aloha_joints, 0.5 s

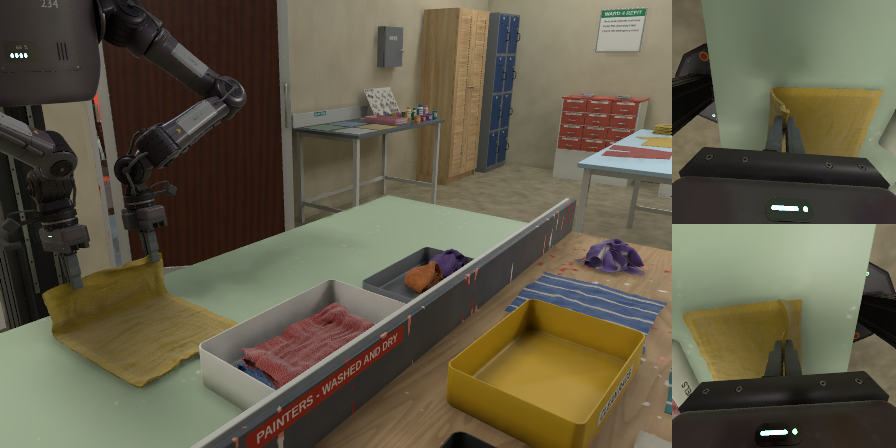R joints 70 18 -127 110 -54 -42 87, 280 -67 113, 19 0 -98, -98 -2 -19, 3. L joints 34 44 -87 114 -56 -58 50, 276 115 112, 18 0 -98, 98 1 18, 5. Torso joints 944. Base. Camera 1314 -481 562, -60 74 -31, 78 63 0
[0.594, 0.765, -1.519, 1.987, -0.970, -1.019, 0.865, 0.04, 1.227, 0.315, -2.212, 1.922, -0.941, -0.740, 1.517, 0.03, 0.944, 0.000, 0.000, 0.000]

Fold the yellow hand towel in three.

[0.672, 0.650, -1.391, 1.746, -1.269, -0.718, 0.945, 0.05, 1.261, 0.321, -2.129, 1.713, -0.960, -0.351, 1.330, 0.03, 0.944, 0.000, 0.000, 0.000]
